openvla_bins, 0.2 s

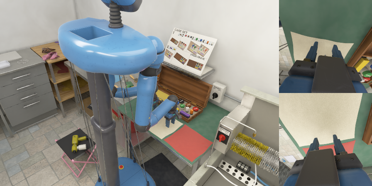R 233 234 1523, 1 83 56, 75 -38 54, 50. L 106 148 1648, 1 82 57, 75 -38 55, 50. Base. Camera 1949, 0 -83 -56

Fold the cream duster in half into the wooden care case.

130 146 129 126 127 129 136 131 146 131 126 129 130 136 128 128 128
